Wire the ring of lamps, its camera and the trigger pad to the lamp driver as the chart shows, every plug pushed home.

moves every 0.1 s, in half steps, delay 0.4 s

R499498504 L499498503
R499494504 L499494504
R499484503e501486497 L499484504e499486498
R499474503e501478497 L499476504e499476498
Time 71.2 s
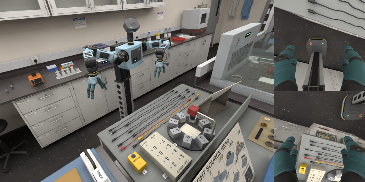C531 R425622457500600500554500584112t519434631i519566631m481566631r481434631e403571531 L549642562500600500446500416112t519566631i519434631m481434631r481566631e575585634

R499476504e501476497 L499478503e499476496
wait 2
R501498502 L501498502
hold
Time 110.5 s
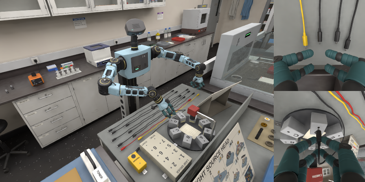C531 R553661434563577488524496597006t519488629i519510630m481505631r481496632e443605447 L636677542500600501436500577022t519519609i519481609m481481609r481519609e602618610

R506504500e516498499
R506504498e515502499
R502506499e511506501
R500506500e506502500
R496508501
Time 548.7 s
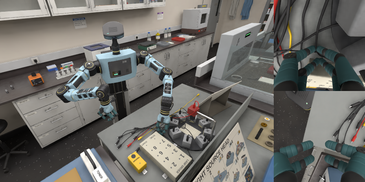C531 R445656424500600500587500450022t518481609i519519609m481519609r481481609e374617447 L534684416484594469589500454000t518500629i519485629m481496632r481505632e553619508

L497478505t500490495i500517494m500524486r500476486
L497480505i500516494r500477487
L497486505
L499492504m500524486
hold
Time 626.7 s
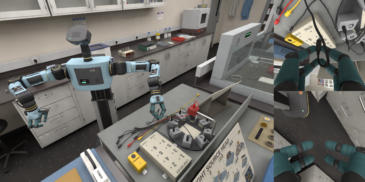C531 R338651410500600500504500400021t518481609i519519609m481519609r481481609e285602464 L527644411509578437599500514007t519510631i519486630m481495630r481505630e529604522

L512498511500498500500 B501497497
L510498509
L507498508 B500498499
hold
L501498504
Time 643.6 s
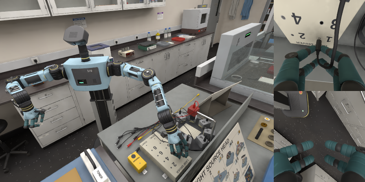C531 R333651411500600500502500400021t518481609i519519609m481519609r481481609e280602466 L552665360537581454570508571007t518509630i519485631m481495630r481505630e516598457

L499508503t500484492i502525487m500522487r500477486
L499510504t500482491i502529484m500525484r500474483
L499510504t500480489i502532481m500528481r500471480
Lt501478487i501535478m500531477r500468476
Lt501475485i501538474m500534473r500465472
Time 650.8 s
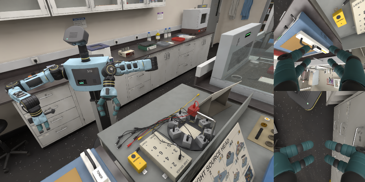C531 R348656405500600500561500421021t518481609i519519609m481519609r481481609e289606453 L457610385497578437600505500043t519530631i519470631m481470631r481529631e519579467

L377492529498534501500
L379496528498534501500
L382506527500532500500
L391524526500530500500
L400542523498528501500e439500457
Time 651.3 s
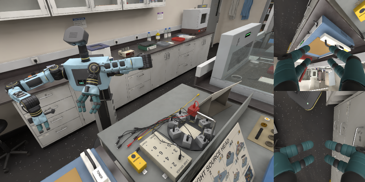C531 R348656405500600500561500421021t518481609i519519609m481519609r481481609e289606453 L428608391482578439597503475043t519530631i519470631m481470631r481529631e509571457

L412564521498526501500
L420582521498522501500
L427594521500520500500
L429598520500520500500
L431600519498520501500e441540463
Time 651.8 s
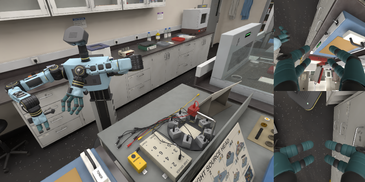C531 R347656405500600500561500421021t518481609i519519609m481519609r481481609e289606453 L403613395470578445589501454043t519530631i519470631m481470631r481529631e495568446

L433594521498520501500
L455566515
hold
hold
hold
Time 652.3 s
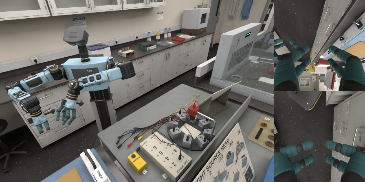C531 R347656405500600500561500421021t518481609i519519609m481519609r481481609e289606453 L386634399462578449580500440043t519530631i519470631m481470631r481529631e482574436

L503500503
hold
hold
R501500502 L503500501
R501500502
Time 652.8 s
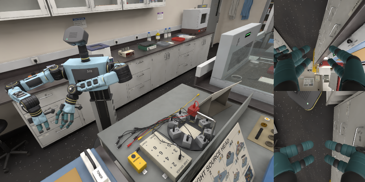C531 R348656405500600500561500421021t518481609i519519609m481519609r481481609e289606453 L381640400460577451578500437043t519530631i519470631m481470631r481529631e477578434

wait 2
B500501501
B497507508
B493517520
L510498505 B487529533
B482540546
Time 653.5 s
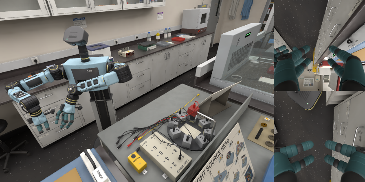C531 R347656405500600500561500421021t518481609i519519609m481519609r481481609e289606453 L382641400460577451578500437043t519530631i519470631m481470631r481529631e477578434

B478548556
B476553562
B474556564
B475555563
B477550559
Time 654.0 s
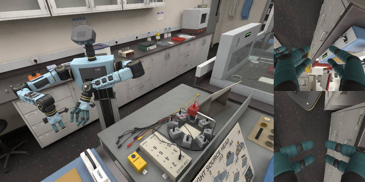C531 R375657406500600500570500429021t518481609i519519609m481519609r481481609e307606448 L409641405466577446585500447043t519530631i519470631m481470631r481529631e497578447

B479544552
B483536542
B489525529
B495513515
hold
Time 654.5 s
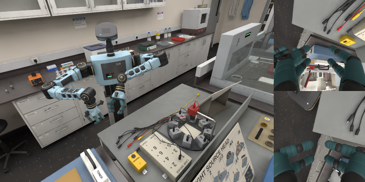C531 R434656421499600500586501448021t518481609i519519609m481519609r481481609e360606444 L467641429480577439595501470043t519530631i519470631m481470631r481529631e543578494

hold
hold
hold
hold
hold
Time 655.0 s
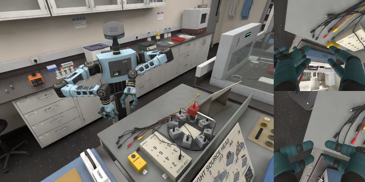C531 R445657425500600500588500453021t518481609i519519609m481519609r481481609e371606445 L478641435484577439597500475043t519530631i519470631m481470631r481529631e551578505

hold
hold
R511504465 L509500490t500494500i500505500m500505500r500496500
R522508429 L521498482t500490500
R531526409 L532498476t500496500i500505500m500505500r500496500
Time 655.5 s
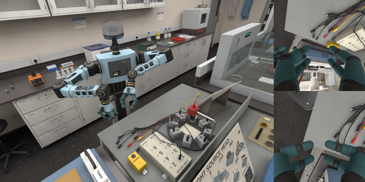C531 R445656425500600500588500453021t518481609i519519609m481519609r481481609e371606445 L478641436484577438597500475043t519530631i519470631m481470631r481529631e551578506

R529546410 L536500475t500496500i500505500m500505500r500496500
R526562415 L533500474t500497500i500505500m500505500r500496500
R523570418 L530498475i500504500m500504500r500496500
R522576423 L530498475499500498500t500501500i500501500m500501500r500500501
R521576432 L528498478t500496499i500507498m500507498r500494499
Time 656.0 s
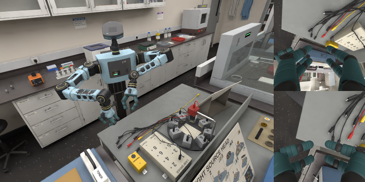C531 R449660413500600501588501453021t518481609i519519609m481519609r481481609e377607443 L482641432484577439597500475032t519523631i519475631m481475631r481526631e552579506

R514552455 L520500485t500500501i500501500m500501500r500498500
L511498494500500500500t500497500i500506499m500506499r500494499
L503498501t500501501i500498501m500498501r500500501
Lt500501500
hold
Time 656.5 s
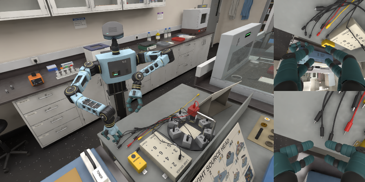C531 R454676395499600502588501453021t518481609i519519609m481519609r481481609e392613440 L489641426484578439597500475022t519519630i519481630m481481630r481521631e554580508

R501504502 Lr500501500
R501524510497498499500
R503544520e497512503
R501550523
R500546519
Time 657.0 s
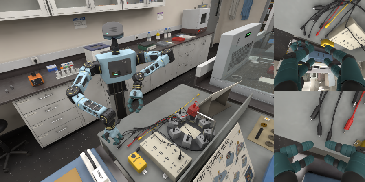C531 R455678394500600500588500453021t518481609i519519609m481519609r481481609e394614440 L489641425484578439597500475023t519520631i519481631m481480631r481520631e554580508

R498536511500498500500
R494526508
R492516509
R489510510
R486506509i500501500
